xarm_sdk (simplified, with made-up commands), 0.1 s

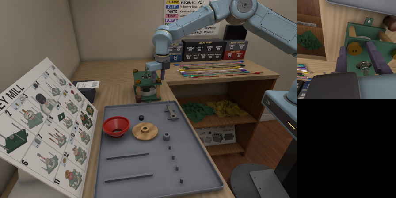R 715 -66 119, -1 0 -100, 81 59 -1, 39. Camera 710 713 451, 8 -86 -50, -100 -9 0
arm.set_servo_cartesian([715.4, -65.9, 119.1, -179.6, 0.0, 125.9])
arm.set_gripper_position(463)

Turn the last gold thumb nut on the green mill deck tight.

arm.set_servo_cartesian([719.6, -68.7, 118.3, -180.1, -0.2, 140.0])
arm.set_gripper_position(290)
